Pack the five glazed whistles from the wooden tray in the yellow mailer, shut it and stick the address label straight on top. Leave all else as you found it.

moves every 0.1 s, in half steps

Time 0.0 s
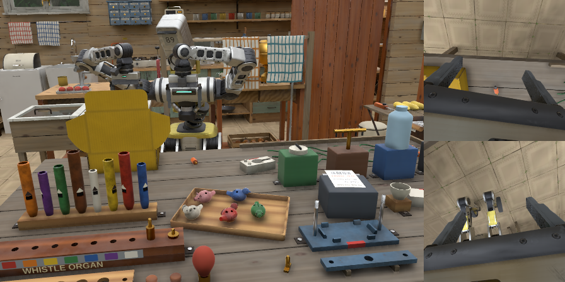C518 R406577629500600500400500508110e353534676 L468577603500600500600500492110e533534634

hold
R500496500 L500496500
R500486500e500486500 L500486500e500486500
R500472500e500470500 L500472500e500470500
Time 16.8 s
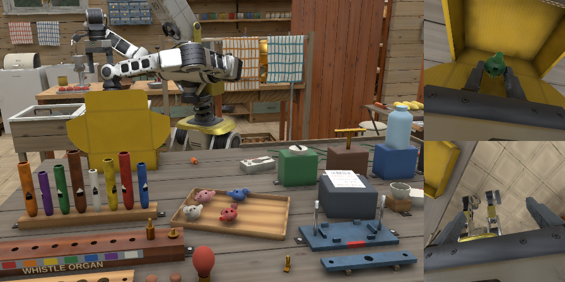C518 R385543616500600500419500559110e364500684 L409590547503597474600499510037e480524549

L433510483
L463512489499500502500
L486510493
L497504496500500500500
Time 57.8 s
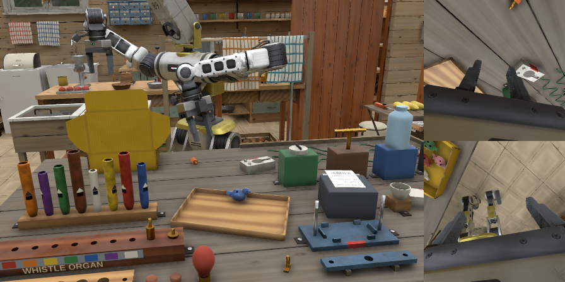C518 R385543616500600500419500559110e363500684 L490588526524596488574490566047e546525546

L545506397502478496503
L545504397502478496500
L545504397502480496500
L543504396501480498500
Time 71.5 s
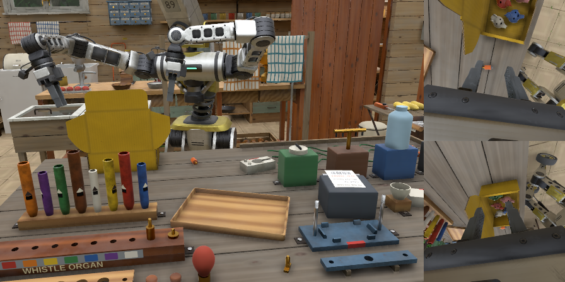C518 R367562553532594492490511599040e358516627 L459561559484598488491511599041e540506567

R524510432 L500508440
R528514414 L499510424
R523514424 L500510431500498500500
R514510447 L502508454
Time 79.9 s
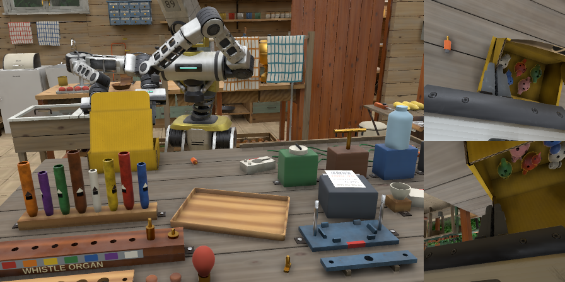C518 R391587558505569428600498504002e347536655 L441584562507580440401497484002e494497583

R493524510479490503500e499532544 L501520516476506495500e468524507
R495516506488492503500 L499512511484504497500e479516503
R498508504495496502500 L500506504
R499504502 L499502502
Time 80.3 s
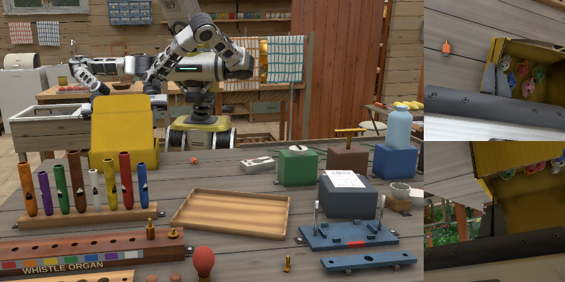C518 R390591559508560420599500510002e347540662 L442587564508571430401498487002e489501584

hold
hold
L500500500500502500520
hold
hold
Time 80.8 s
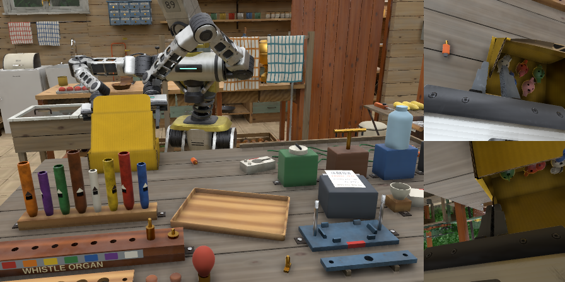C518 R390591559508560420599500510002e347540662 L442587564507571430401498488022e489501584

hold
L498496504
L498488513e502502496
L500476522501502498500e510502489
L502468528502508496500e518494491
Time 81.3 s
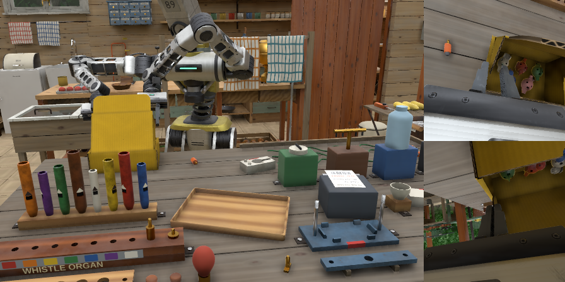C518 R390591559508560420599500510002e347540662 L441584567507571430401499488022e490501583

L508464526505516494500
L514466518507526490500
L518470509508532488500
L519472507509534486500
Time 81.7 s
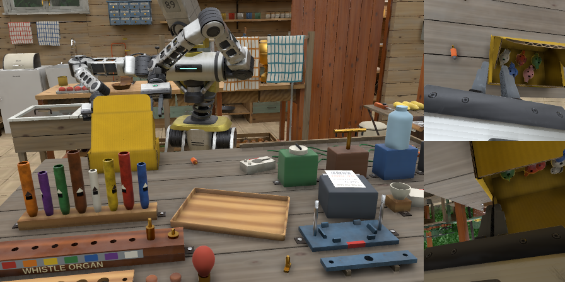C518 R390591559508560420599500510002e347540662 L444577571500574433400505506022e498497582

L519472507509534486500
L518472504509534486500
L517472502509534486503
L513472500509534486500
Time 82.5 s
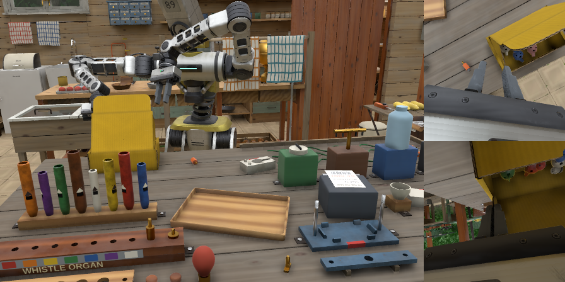C518 R390591560508560420599500510002e347540662 L450565571484584448419519556030e522494576

L498472477509534486505
L494472475509534486500
L490472471509536486505
L485474471509536486500
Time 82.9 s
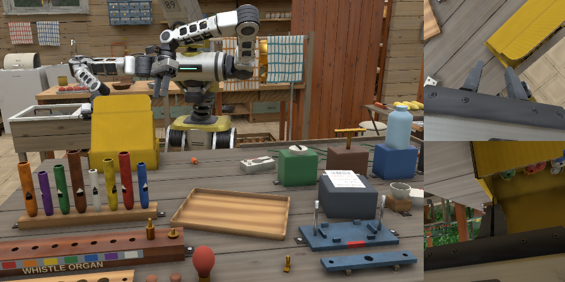C518 R390591560508560420599500510002e347540662 L448559565481589459439522576040e528497573

L481478471509534486505
L474482472509534486500
L458492473509536486504
L436502476509536486500
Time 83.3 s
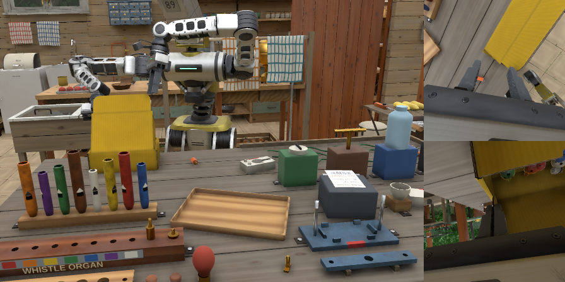C518 R390591560508560420599500510002e347540662 L442555559481594470462521590049e525501570

L418508476509536486504
L407514476508534488500
L421520489503528490500
L453522511495516493500
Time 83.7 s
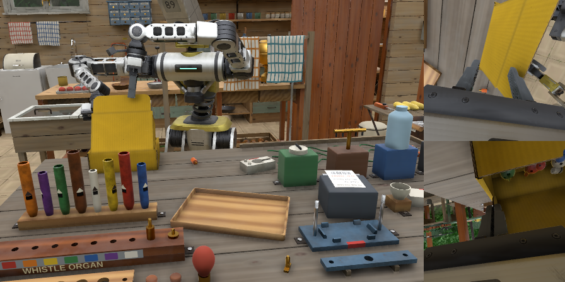C518 R390591560508560420599500510002e347540662 L425558555484597480487518598053e506508570

L478522523488506497500
L491522527485502499500
L495528524485500499500
L497532521485500499500e490488511
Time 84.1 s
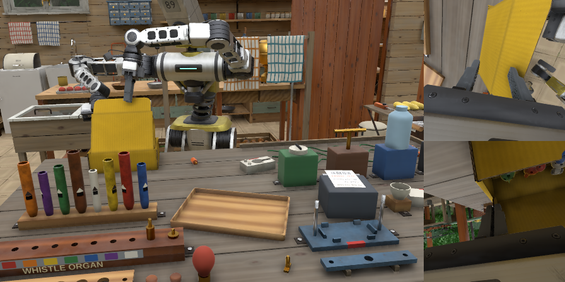C518 R390591560508560421599500510003e347540662 L422561559485595472491526596053e502507572

R501496498 L498534513483500498500
L499534506483500498500
L500534500483500498500
L500534496483500498500
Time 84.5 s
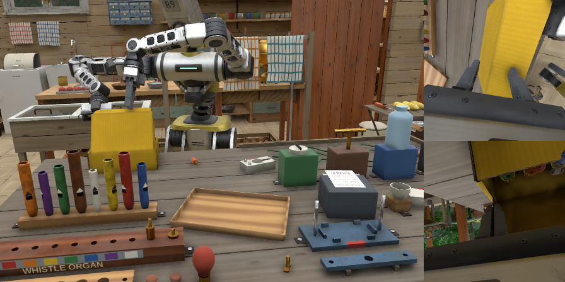C518 R390591560508560421599500510002e347540662 L421567562486591462491537592053e499505575

L502528492485500499500
L502520492489498499500
L501514494493498501500
L502508496496500500500
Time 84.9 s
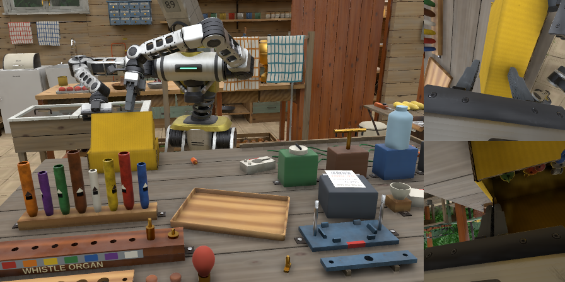C518 R390591559508561421599500510002e347540662 L421572561487587453491546588053e497505575

R500498500500500500519 L501506498
hold
hold
hold
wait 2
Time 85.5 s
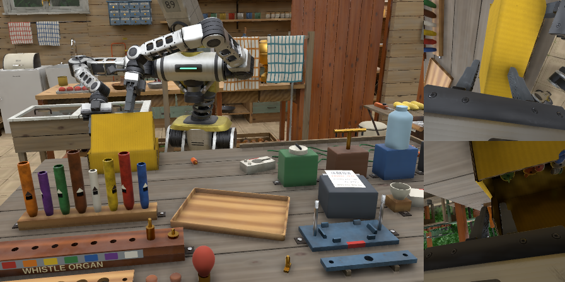C518 R390591560508560421599500510021e347540662 L421572561487587453492546588053e497505576

R499494511
R496484522
R483474532503500499500
R465470532507500499500
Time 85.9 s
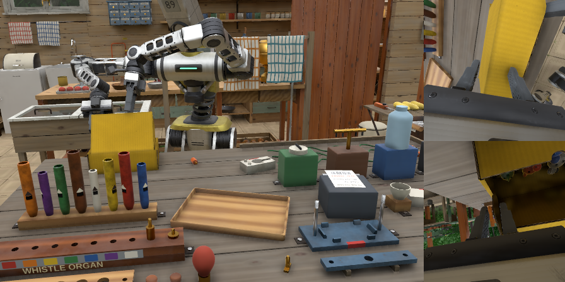C518 R389589563508561421599500510021e348542669 L421572561487587453492546588053e497506576

R447476514516498499500
R434484490528496498503
R441488470535494497500
R460490459538492496506
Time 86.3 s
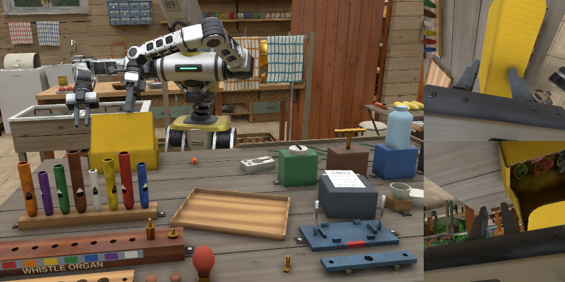C518 R377584564510571431599497511024e348541668 L421572561487587453492546588053e497506576

R482500445538494496500
R501508429538496496508
R513514417538496496500
R518516416538496496508
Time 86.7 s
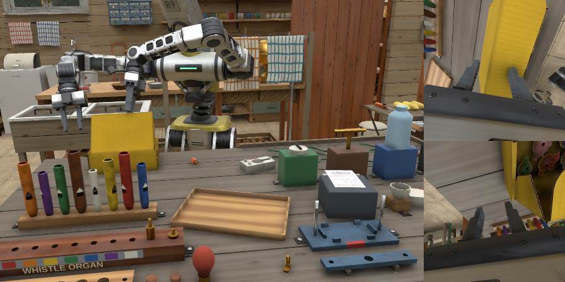C518 R375584549516589457598489514038e349531642 L421572561487587453492546588053e497506576

R523516416537496498500
R528516418534496499510
R542518431529498499500
R558520448521498497511
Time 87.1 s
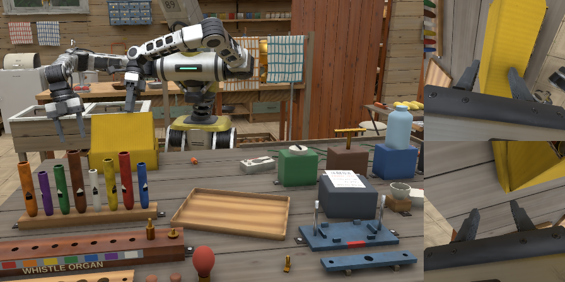C518 R382588532519596482598483514056e363529613 L421572561487587453492546588053e497506576

R577524468512498497500
R594528485507498499511e538498463
R601530493504500500500
R604534497503500499500
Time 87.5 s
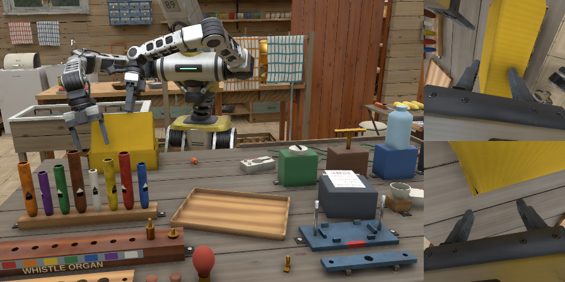C518 R398593528521597490597481514078e373530603 L421572561487587453492546588053e497506576

R597550502504500497500
R584558509505500498500
R554544517511500501500
R525524523513500502500
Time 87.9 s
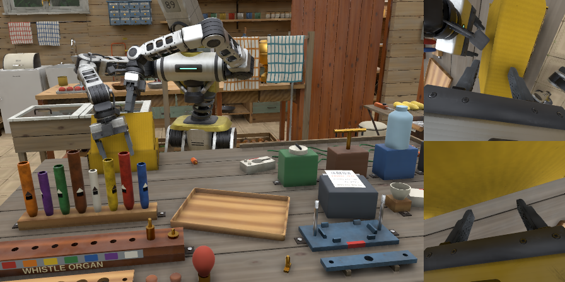C518 R418604530521598495597479513078e379534597 L421572561487587453492546588053e497506576

R504510520511500501500
R499506515508498502500
R498502508
hold
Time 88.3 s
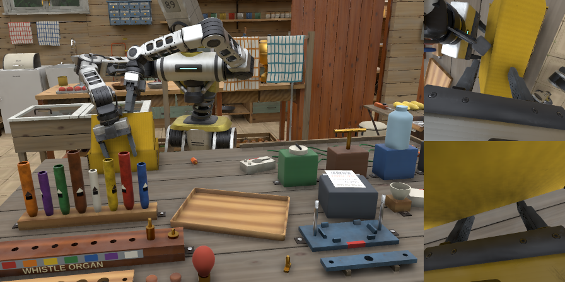C518 R419605533520598501597480512078e379534597 L421572561487587453492546588053e497506576

R498500499
hold
hold
L502506496
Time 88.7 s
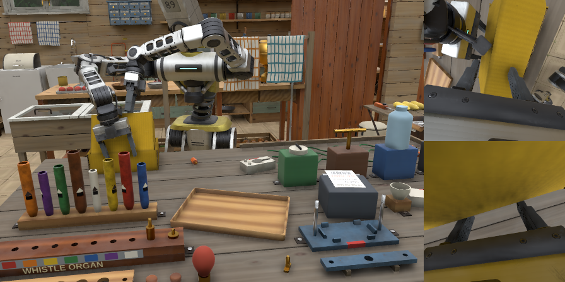C518 R419605533520598501597480512078e379534597 L421572561487587453492546588053e497506576

L503512495500496500500
L504522495
L504530495498496499500
L503536499
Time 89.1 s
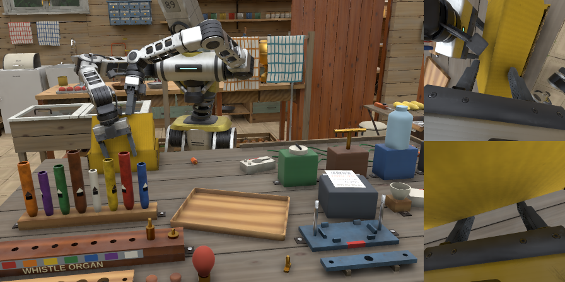C518 R419605533520598500597480512078e379534597 L422576561488587453490546588053e496507575

L501538503
L502540505
L500540504
L502540501
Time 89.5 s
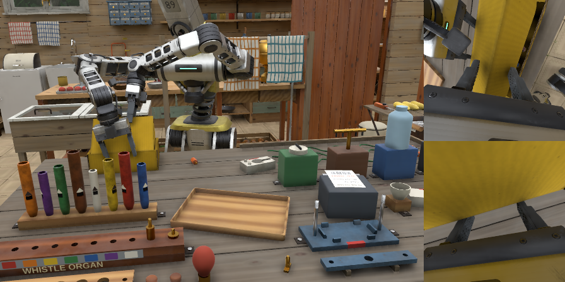C518 R419605533520598500597480512078e379534597 L421584563488587453490546588053e494510575

L502540501
L502540501
L501540503502500501500
L502532501506500501500
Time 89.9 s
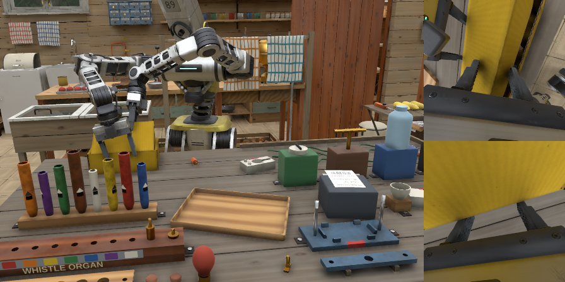C518 R419605533520598500597480512078e379534597 L421590564488587453490546588054e492513575

L504526497513500502500
L503520495519498502500
L503514495525498503515
L501512503525500503500
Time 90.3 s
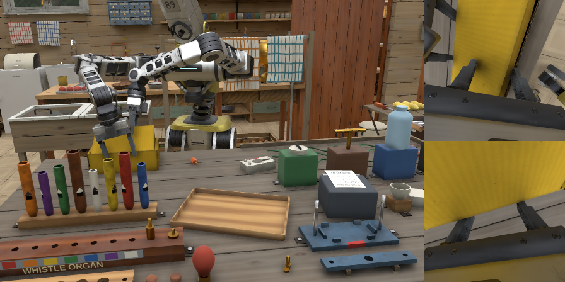C518 R419605533520598500597480512078e379534597 L421594564486593466489533594069e495517571

L500514509521500503524
L498514519513500502500
L499516521
L499526521
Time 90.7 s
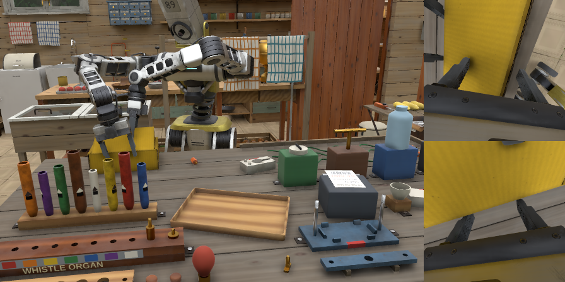C518 R419605533520598501597480512078e379534597 L421597568485595472489526596087e496520570

L500532513
L500530509
L499524506
L500518504
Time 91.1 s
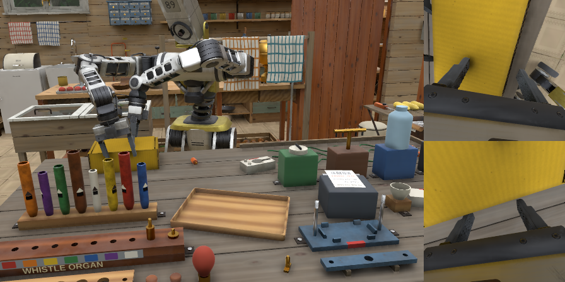C518 R419605533520598501597480512078e379534597 L421602569486595472489526596087e494523570

L500514504
hold
hold
hold
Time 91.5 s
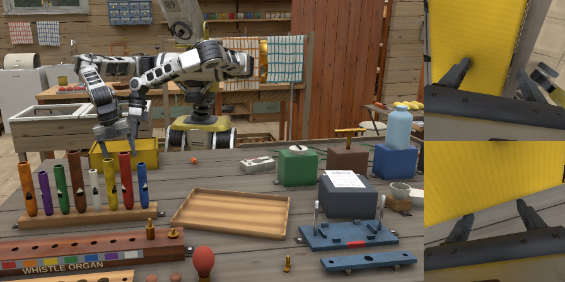C518 R419605533520598501597480512078e379534597 L421603569486595472489526596087e494523570

L505488504501500498500
L509466504499500497500
L519438498495500497500e520454505
L532424493493500497500e531442504
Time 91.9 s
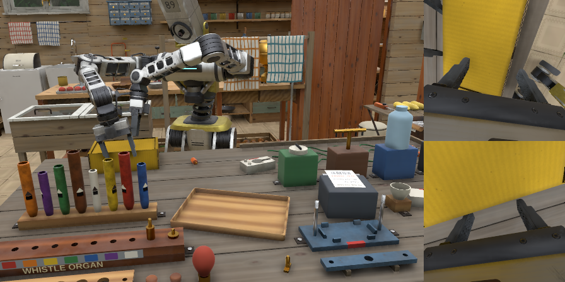C518 R419605533520598501597480512078e379534597 L423596569487595471490528595086e496518570

L553436477494500495500
L571456463494500495497
L585474452492500494500
L592480447492500494500
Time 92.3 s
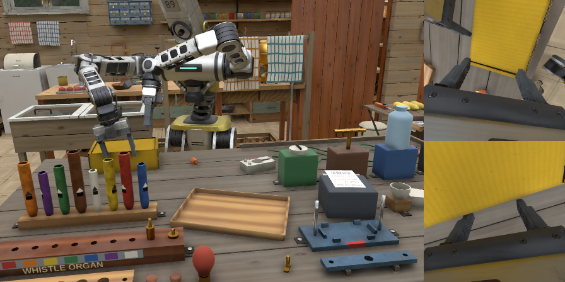C518 R419605533520598501597480512078e379534597 L440585561491593464491535593083e509509568

L596484444492500494500
L596484444492500494500
L596486444492500494500e583484502
L594484443492500494496
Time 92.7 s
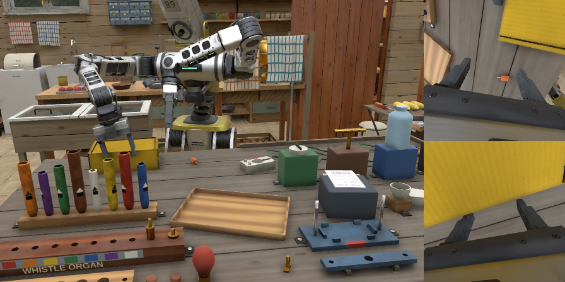C518 R419606533520598501597480512078e379534597 L460581549494591459493541591083e528506567

L593484445492500494500
L593484445493500492500
L596484444493500492500
L596484444492500494500e580500523
